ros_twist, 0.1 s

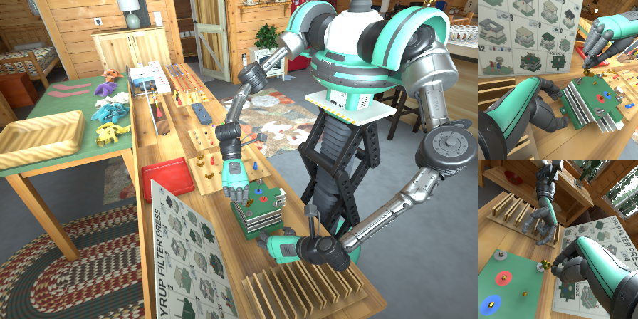R 504 142 151, 1 7 -100, 30 95 7, 0, tips 16 39 124, 18 52 125, 6 45 63, -10 43 55, -22 42 51. L 449 246 87, -35 -75 -56, -94 30 17, 45, tips 15 -17 124, 24 -77 125, 7 -77 125, -10 -40 66, -21 -40 59. Base. Camera 735 661 719, -33 -74 -58, -90 44 -5

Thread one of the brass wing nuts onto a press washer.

right_twist: {linear: {x: 0.001, y: 0.004, z: -0.003}, angular: {x: 0.00, y: 0.00, z: 0.00}}
right_gripper: {position: 0.000}
right_thumb: {thumb_x: 0.000, thumb_y: 0.000, thumb_z: 0.000}
right_index: {index_x: 0.000, index_y: 0.000, index_z: 0.000}
right_middle: {middle_x: 0.000, middle_y: 0.000, middle_z: 0.000}
right_ring: {ring_x: 0.000, ring_y: 0.000, ring_z: 0.000}
right_little: {little_x: 0.000, little_y: 0.000, little_z: 0.000}
left_twist: {linear: {x: 0.000, y: 0.000, z: 0.000}, angular: {x: 0.00, y: 0.00, z: 0.00}}
left_gripper: {position: 0.045}
left_thumb: {thumb_x: 0.000, thumb_y: 0.000, thumb_z: 0.000}
left_index: {index_x: 0.000, index_y: 0.000, index_z: 0.000}
left_middle: {middle_x: 0.000, middle_y: 0.000, middle_z: 0.000}
left_ring: {ring_x: 0.000, ring_y: 0.000, ring_z: 0.000}
left_little: {little_x: 0.000, little_y: 0.000, little_z: 0.000}
cmd_vel: {linear: {x: 0.000, y: 0.000}, angular: {z: 0.00}}
